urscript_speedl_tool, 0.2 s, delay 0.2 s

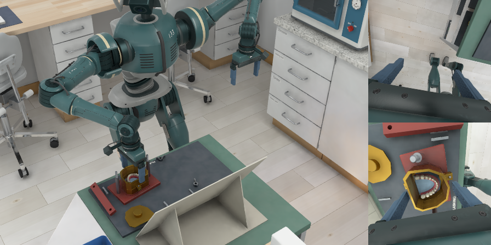R -195 1210 1299, -1 100 0, -65 0 76, 95. L 239 1061 1698, 0 100 0, -82 0 -57, 110. Base. Camera 1297, -1 61 80, 100 1 0

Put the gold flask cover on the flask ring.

speedl(in_tool([0.072, -0.119, -0.065, 0.01, 0.00, 0.07]), a=5) # right
rq_move(123) # right
speedl(in_tool([0.000, 0.000, 0.000, 0.00, 0.00, 0.00]), a=5) # left
rq_move(0) # left
set_base([0.000, 0.000, 0.00])
